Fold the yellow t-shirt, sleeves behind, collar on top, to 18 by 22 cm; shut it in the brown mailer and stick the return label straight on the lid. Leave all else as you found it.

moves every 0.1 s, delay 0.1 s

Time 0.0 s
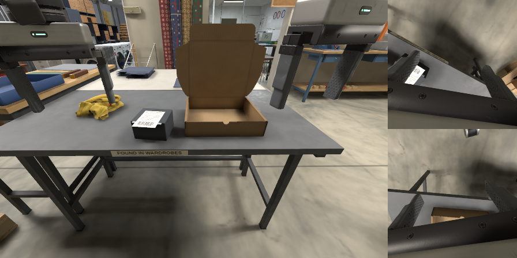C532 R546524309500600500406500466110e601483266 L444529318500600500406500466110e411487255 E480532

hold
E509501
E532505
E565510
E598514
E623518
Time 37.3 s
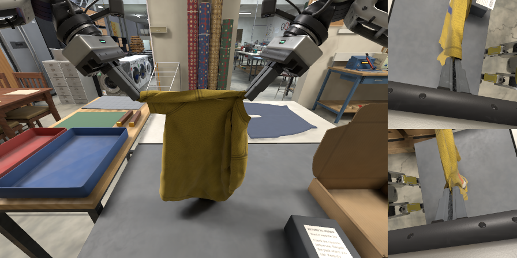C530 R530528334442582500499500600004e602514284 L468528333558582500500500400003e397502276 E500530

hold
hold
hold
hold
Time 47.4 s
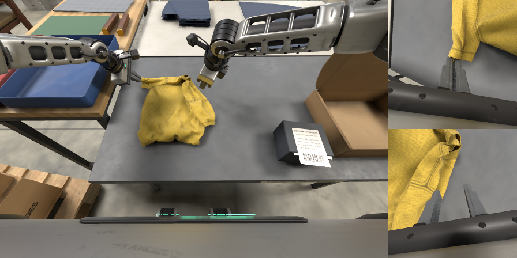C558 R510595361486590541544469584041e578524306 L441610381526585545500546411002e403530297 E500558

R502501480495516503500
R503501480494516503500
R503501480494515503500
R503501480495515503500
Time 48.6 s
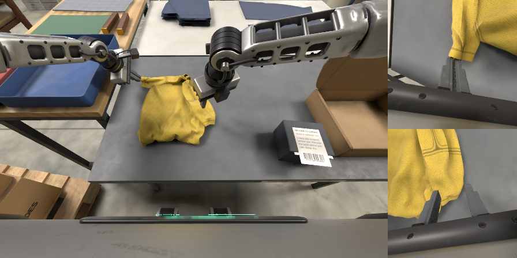C558 R513595334496597524592494539044e583523305 L441609381526585545500546411002e403530297 E500558

R502501480495515503500
R502501481495514503500
R501500487497509502500
hold
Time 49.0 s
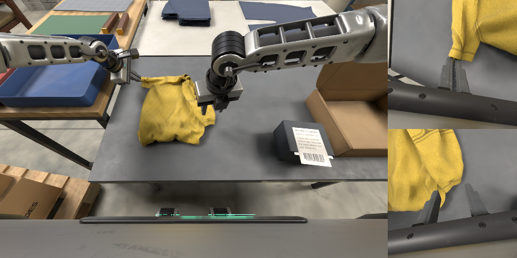C558 R514596326497598518598500519044e584525304 L441609381526585545500546411002e403530297 E500558

R500500500
hold
R500502501500499500500
R502508502500494500500
R503515503500489500497
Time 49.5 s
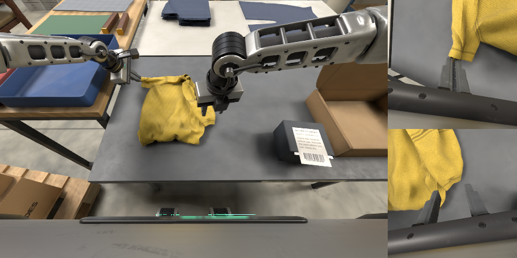C558 R514596326496598518598500518044e585525304 L441609381526585545501546411002e403530297 E500558

R504519504500487500500
R504519505500486500497
R504519505500486500500
R504518504500487500500
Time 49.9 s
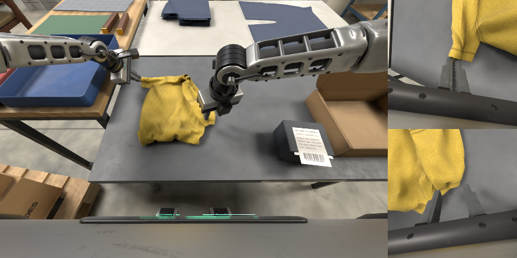C558 R515603327493598517593500536038e586529303 L441609381526585545500546411002e403530297 E500558

R502516502500492500500
R501513502500497500500
R500512501
R500511501e497501501
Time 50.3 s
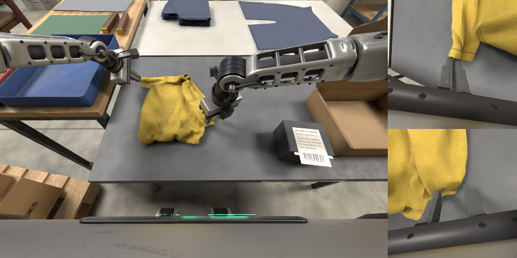C558 R516610329492598515588500548038e587532303 L441609381526585545500546411002e403530297 E500558

R500511501e497501501
R499510501e496505501
R500507501
hold
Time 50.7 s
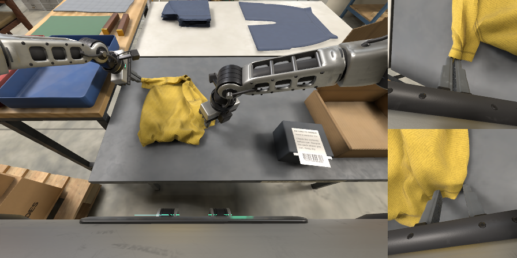C558 R516615329491598515588500548038e585534303 L441610381526585545501546411002e403530297 E500558

R501502500 L500500501
hold
hold
R501502500500500499490
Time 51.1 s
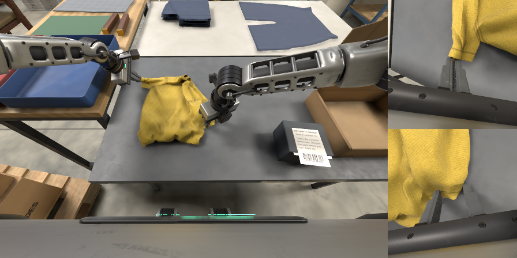C558 R516615329491598515588501548038e586535303 L441610381526585545501546411002e403530297 E500558

R501502500500500499490
hold
hold
R501502500500500500492
hold
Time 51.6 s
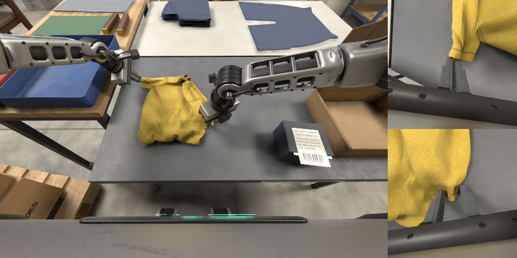C558 R516615329491598515588500548028e585534303 L441610381526585545501546411002e403530297 E500558

R501502500500501499503
hold
hold
R501502500500500500490
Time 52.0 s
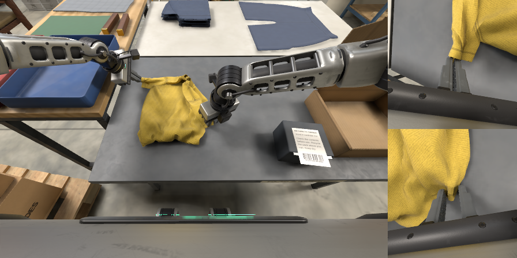C558 R516615329491598515588500547023e585535303 L441610381526585545500547411002e403530297 E500558

R501502500500500500490
hold
hold
R501502500500500499494
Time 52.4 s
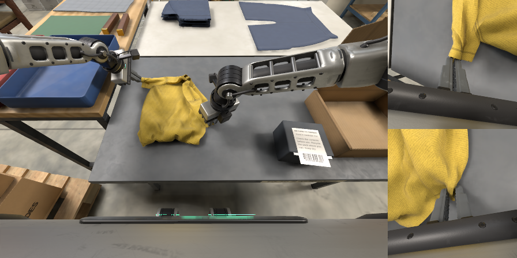C558 R516615329491598516588501547013e586535303 L441610381526585545500547411002e403530297 E500558

hold
R501502500500500499503
hold
R502502500500500500495
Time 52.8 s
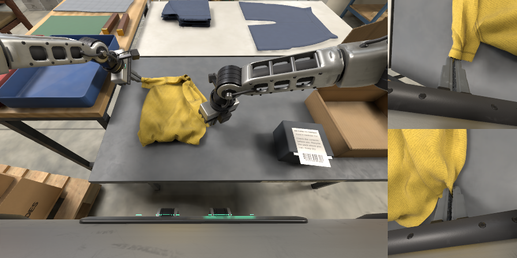C558 R516615329491598516588500548008e585535303 L441610381526585545500547411002e403530297 E500558

hold
hold
hold
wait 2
R504493501501497500500 L501493496
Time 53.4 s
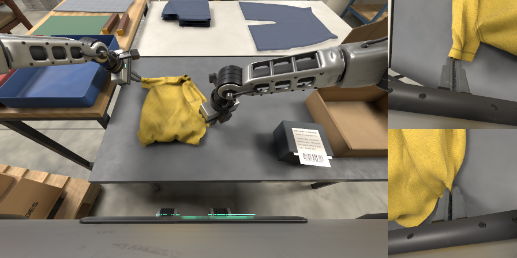C558 R516615329491598516588501548003e586535303 L441610381526585545500547411002e403530297 E500558

R507483503501494500500 L501486492
R507477504502492501500 L501482491
R507477503502492501500 L501482491
R507477504502492502500 L501483491
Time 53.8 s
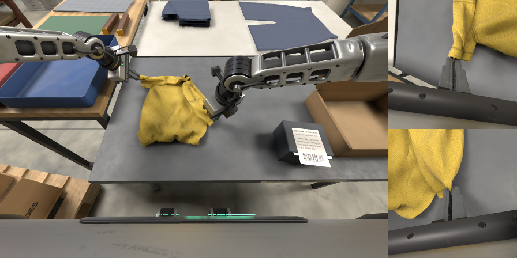C558 R519608330489598517583500556003e589531302 L442604378526585545501547412002e400526295 E500558

R507476504502492502500 L501483490e493485494
R507477503501492501500 L501483490e493484493
R507477504501492501500 L502482491
R507478504502492501500 L501483491
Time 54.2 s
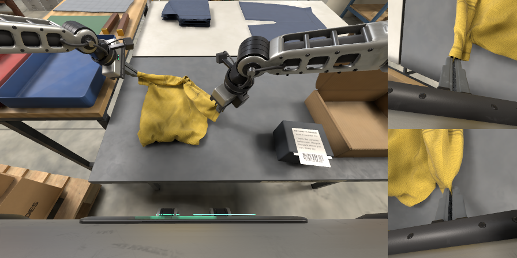C558 R522598332484597518576500565003e595526299 L442597374526585545500547412002e397520293 E500558

R508477503502492501500 L501482490
R511473502502491502500 L501477488498501499500
R514470501501490503500 L501471486496501498500
R516469500501490503500 L502468484495501497500
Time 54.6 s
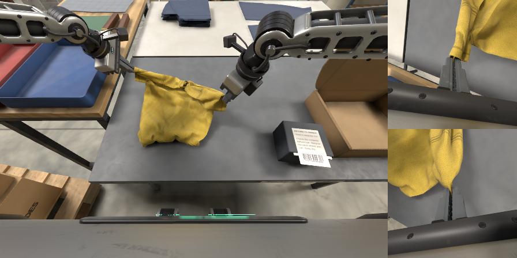C558 R526588333480596519567500574003e601522294 L443588369527586543500545411002e394515289 E500558

R516469499501490502500 L502468484495500497500
R516468499501490502500e516488483 L501469484495500498500
R516468499501490502500 L502469484495501498500e494487489
R516468500501489503500 L502469484495501497500e495488490
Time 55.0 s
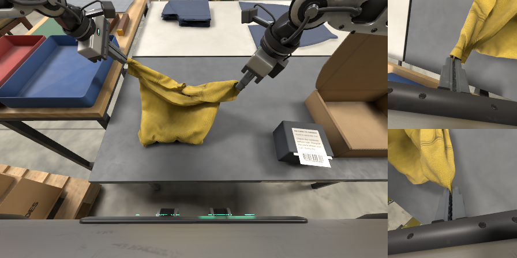C558 R533574333473595517555501583003e608517287 L443574363530588537502539408002e389510283 E500558

R516469500501489503500 L502468485495501497500e495490490
R516469499501490503500 L501468485495501497500e496491491
R515468499501490502500 L502468484495501498500
R516468499501490502500 L502469484495501498500
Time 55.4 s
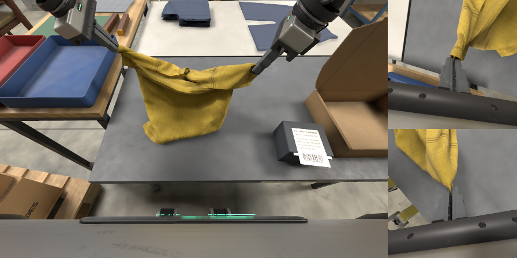C558 R540560332467593514542501591003e614514280 L444560356535589530502532405002e387506279 E500558

R516469500501490503500 L501468484495501497500
R516469500501490503500 L501468484495500497500
R516469499502489502500 L501468485495500497500
R516468499502489502500 L501469485494501498500
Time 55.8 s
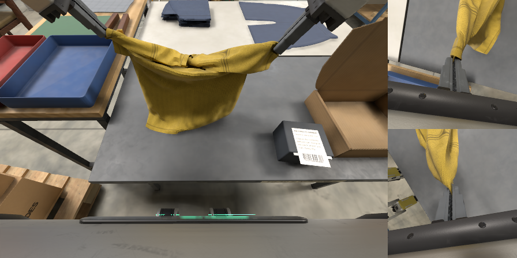C558 R547546332462592510528501596003e616513276 L445546349538589524502525403002e386502275 E500558

R515468499501490503500 L501468485495501498500
R513469498500493502500 L502469486495501498500e502488495
R511470497500496501500 L501470487496500498500e503488496
R510471497500496501500 L501471488496501498500e503490497
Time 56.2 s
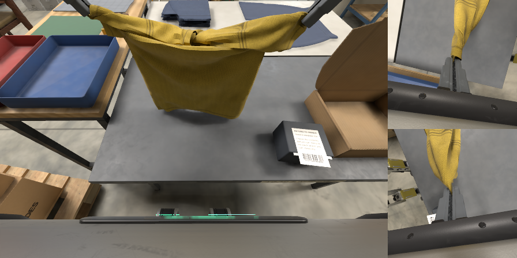C558 R553533331457590507515500599003e617511275 L445533343541589517502518402002e386498273 E500558

R510471497500496502500 L501471489496501498500e504491498
R510471497500497502500 L501470489496500498500e504490498
R510471496500497502500 L501470489496500498500e505490498
R509470496500497501500 L501470488496501498500
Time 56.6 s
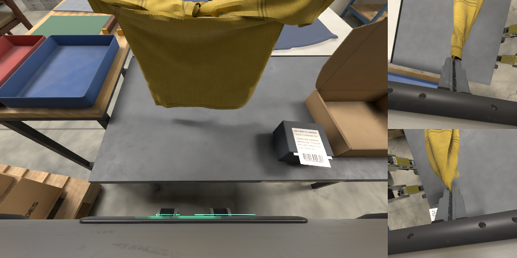C558 R557520330455589505511500599003e616507274 L446520338544589512502512401002e387494272 E500558

R510470497500496501500e495487500 L501471488496501498500
R510470497500496502500 L501470489496501498500
R510471497501497502500 L501470489496500498500
R510471497501497501500 L501471489496500498500
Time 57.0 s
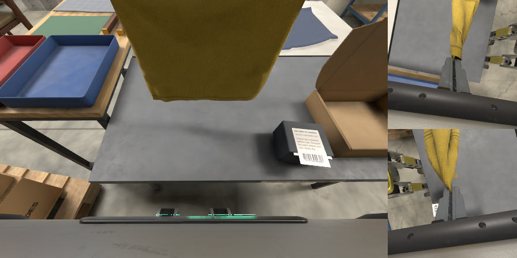C558 R562507329452588502505500600003e614502275 L446507333547588506501507400002e390490271 E500558

R510471497500496501500 L501471488496501498500
R510470496500496502500e490483502 L501471488496501498500
R509472497500497502500e491476495 L501472489497500498500
R506483498e494481493 L500482493498500499500
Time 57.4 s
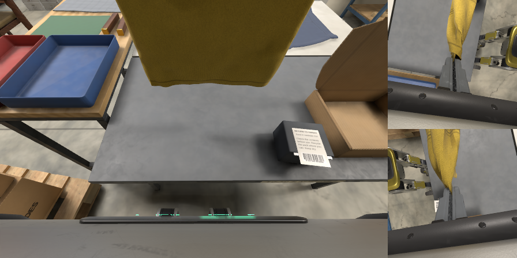C558 R566494327450587500500500600003e610496276 L446494328550587501500501400002e393485271 E500558

R502494499
hold
hold
hold
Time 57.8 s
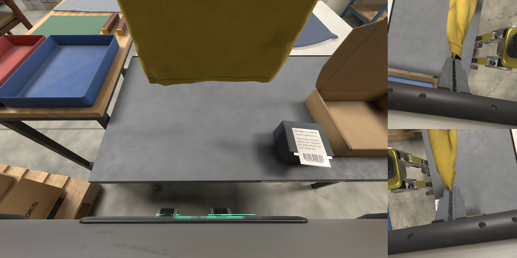C558 R567491327450586500500500600003e609491274 L446491327550587500500500400002e395484271 E500558

E500496
E498476
E495445
E492413
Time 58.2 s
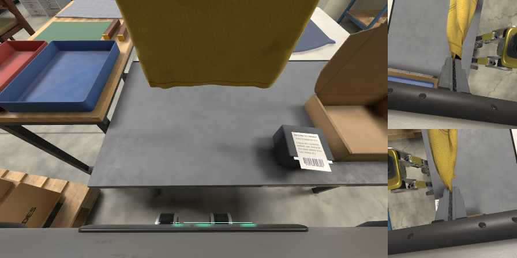C555 R566492326450586500499500600003e609492274 L446492326550587500501500400002e394484270 E500555

E491395
E491398
E493422
hold
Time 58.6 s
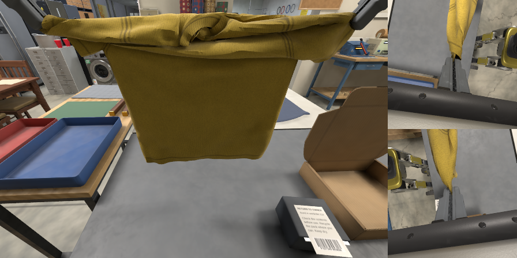C531 R563501324450586498495500600003e607501273 L442501319550587502505500400002e393493262 E498531

hold
hold
hold
hold
hold
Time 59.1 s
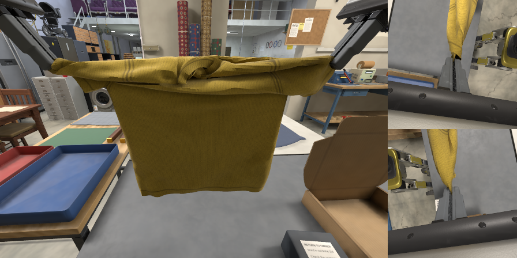C525 R562503324450586498494500600003e606503274 L442503318550587503506500400002e393496260 E497525

hold
hold
hold
R499505492 L502505493
R499510485 L503510485
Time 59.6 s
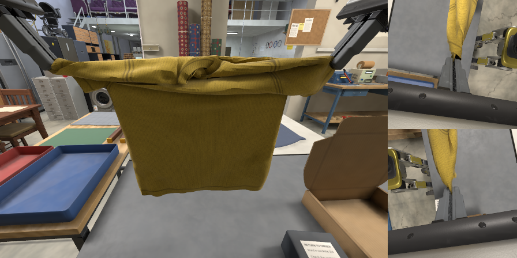C525 R562503324450586498494500600003e606503274 L442503318550587503506500400002e393496260 E497525

R499511482 L503511481
R499511482 L503511482
R500514483 L502514483e488507486
R501516483 L501516483
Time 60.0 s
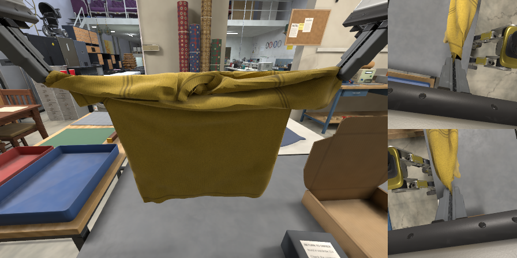C525 R561508317450586498495499600003e612508269 L443508311550587503506500400002e387499255 E497525

R501517482 L501516483
R501517483 L501517483
R501517483 L501517483
R501517483 L500517482
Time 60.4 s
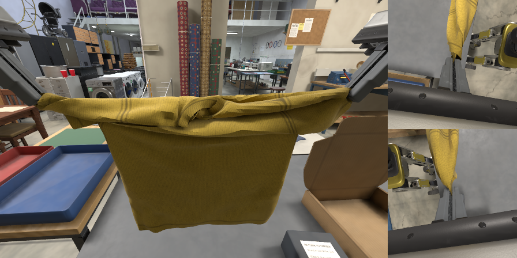C525 R562515310450586498495499600003e618514263 L444515303550587503506500400002e382504249 E497525

R501517482 L500517482
R501517483 L501517483
R501517483 L501517483
R501517483 L501517483
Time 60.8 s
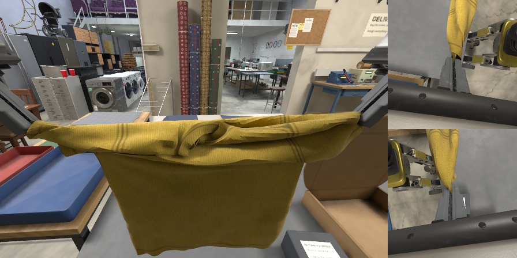C525 R562523302450586498494499600003e623520257 L444523296550587503506500400002e378510244 E497525

R501517482 L500517482
R502517483 L500517483
R502515486 L501515486
R501514489 L501514489
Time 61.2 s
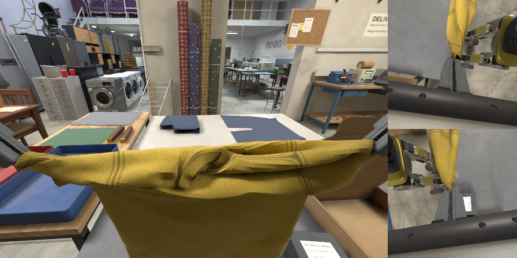C525 R562530295450586498495499600003e626526251 L444530288550586503506500400002e374516239 E497525

R501513490 L500513490
R501513490 L500513490
R501512490 L500512490
R500513490 L500512490
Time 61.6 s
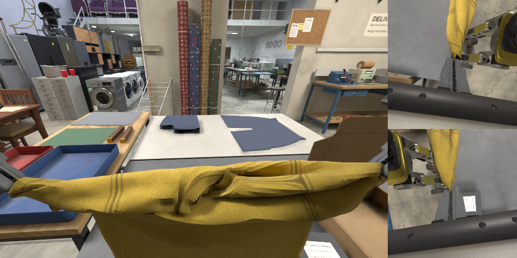C525 R563536290450586498494500600003e628530246 L445536284550587503506500400002e372521236 E497525

R500513490 L500513490
R501512490 L500513490
R501510493 L501510493
R500507497 L501507496
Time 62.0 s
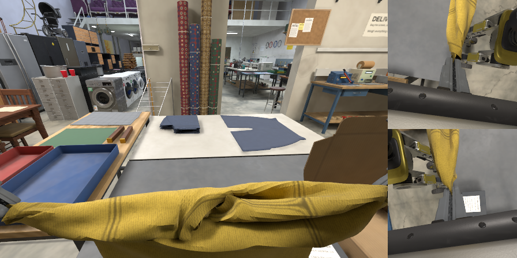C525 R563542286450586498495500600003e629534241 L445541279550587503506500400002e371526233 E497525

R500506499 L500506498
R500505498 L499506498
R500505497 L500505498
R501506499 L500506499
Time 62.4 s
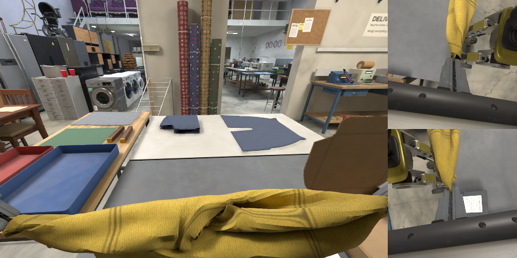C525 R563545285450586498494500600003e629535239 L445544278550587503506500400002e370528231 E497525

R501510504 L500509504
R500513509501499499500 L499513509
R499514512 L499514512501500501500
R499515513501500499500 L499515513
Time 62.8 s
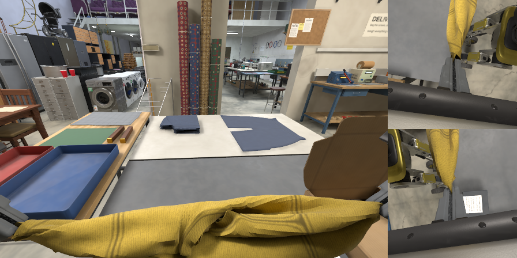C525 R563549286450587498494499600003e629536238 L445548280550587503506500400002e370529231 E497525

R499517518 L499518517502500501500
R499520523502500499500 L499520523502500501500e501494507
R499522527503500499500 L498522527502500501500
R498522527503501499500 L498522527503499502500
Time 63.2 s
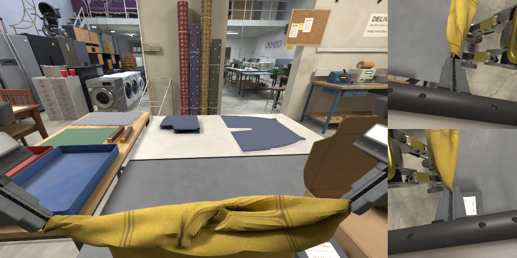C525 R563556294451587499494498600003e629535241 L445556287549587504505502400002e371528234 E497525

R498522526503501499500 L498522526503499502500
R499522526503500499500 L499522526
R499522527503500499500 L499522527502500501500
R498522527503500499500 L498522527503500501500
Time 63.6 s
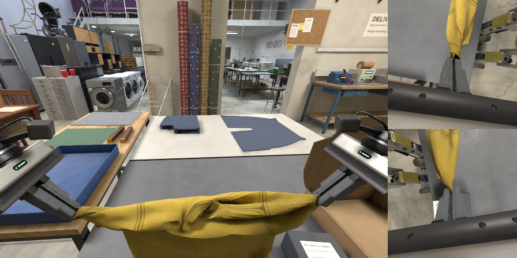C525 R562566305452588502494494600003e628534246 L444566299547588507506505400002e372526240 E497525

R498522526503500499500e496494516 L498522526503500501500e505494515
R499522526503500499500 L498522526503499502500
R499521527503501499500 L499521527503499502500
R499522526503501499500 L499522526
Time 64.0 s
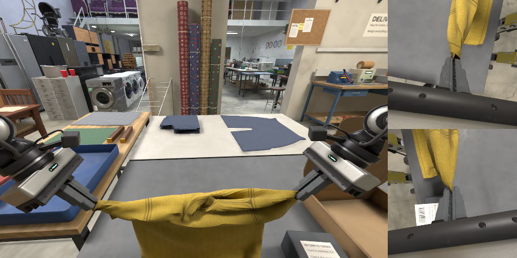C525 R561575317454588506494490599003e626532254 L443575310545589511506509401002e374523247 E497525

R499522526503500499500 L498522526502500501500
R499522526503500499500 L498522526503500501500
R499522526503500499500 L498522525503500502500
R498522524503500499500 L498523524503499502500
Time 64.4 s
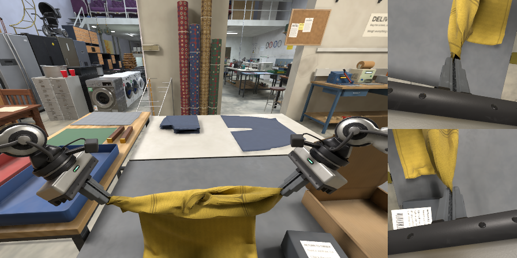C525 R560585328455589509494487599003e623532262 L443585321544589513506512401002e377523256 E497525

R498523523503501499500 L499523523503499501500e510502519
R499523523503501498500 L499523523503500501500
R499523523503500498500 L499522523503500502500
R499522523503500499500e488502519 L499523523
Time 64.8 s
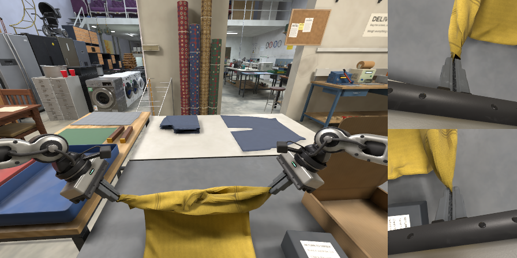C525 R560595338457589513495484599003e619534270 L442595332542589517506516401002e382525264 E497525

R499522523503500499500 L499523523502499501500
R499522524503500499500 L498523523503499501500
R498523523503500499500 L498522523503500502500
R498522522503501499500 L499522522503500502500
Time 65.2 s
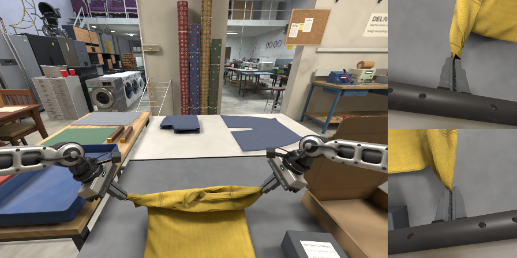C525 R559605348458589516494480598003e614536278 L441605341540590520506519402002e386529272 E497525

R499520519503501499500 L499520519
R500518515502500499500 L499518515502500501500
R500517513502500499500 L499516513502500501500
R499516513 L499516513502499501500
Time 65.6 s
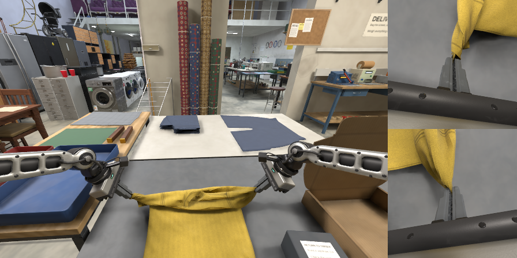C525 R559614357459589519494477597003e608540284 L441614350538590522505522403002e391534279 E497525

R499516513502500499500 L499516513502499501500
R499516513 L499517513
R500517513 L499517513502500501500
R500516512501500499500 L500516512
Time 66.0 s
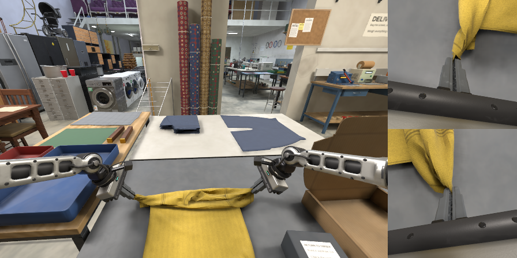C525 R558621362460589521494475597003e604545288 L441621355537590524506524403002e395539282 E497525

R499510507 L500509508
L500503503
R500500500501500500500
hold
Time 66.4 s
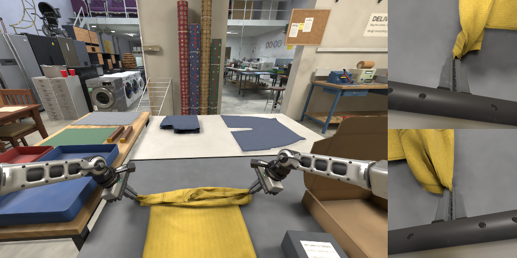C525 R558625365461590521494474596003e600548291 L441625359536590526505525403002e398543284 E497525

hold
hold
E500504
E502524
E505555
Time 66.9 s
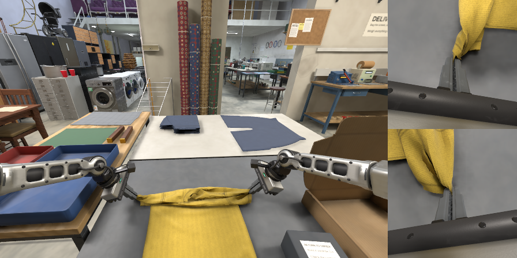C525 R558625365461589522494474596003e600548291 L441625359536590526505526403002e398543285 E497525

E508586
E510604
E510602
E507579
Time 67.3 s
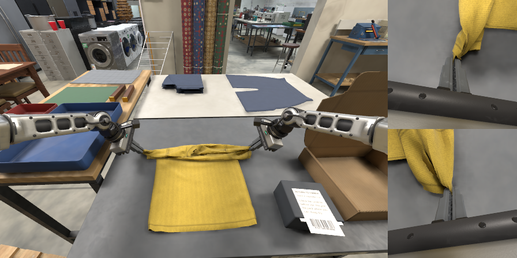C542 R562619366462589523497474596003e602541290 L444619363537590525503526403002e400536290 E499542

hold
hold
hold
hold
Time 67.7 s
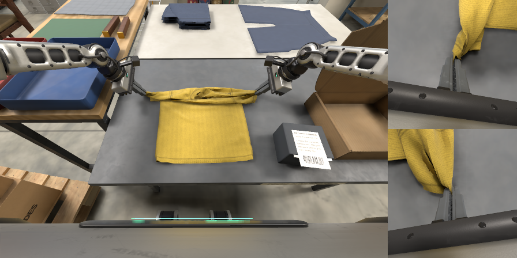C557 R565614368462589524499474597003e603536291 L448614368537590524500526403002e401531296 E500558

hold
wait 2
R500500500500500500510 L500500500500500500510
hold
hold
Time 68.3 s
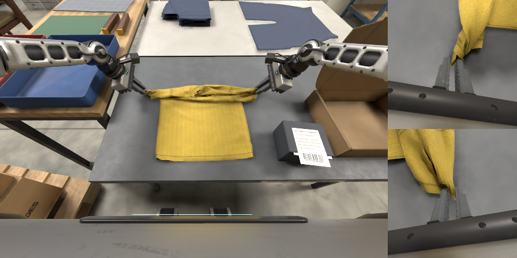C558 R565613368462590524499474597013e603536291 L448613368537590524500525403012e401531296 E500558

hold
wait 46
R500500500500500500512 L500500500500500500513
hold
hold
